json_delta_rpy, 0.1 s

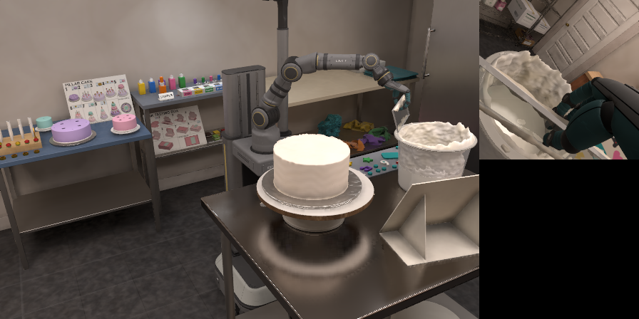R 507 369 303, 17 7 -98, 88 43 18, 0, tips 9 26 105, 18 37 100, 3 40 101. Base. Camera 1791 -907 895, -83 37 -42, 42 90 -4

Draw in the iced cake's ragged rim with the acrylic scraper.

{"arm": {"position": {"x": -0.1, "y": 1.2, "z": -0.4}, "rotation": {"roll": 0.0, "pitch": -0.1, "yaw": -0.1}}}
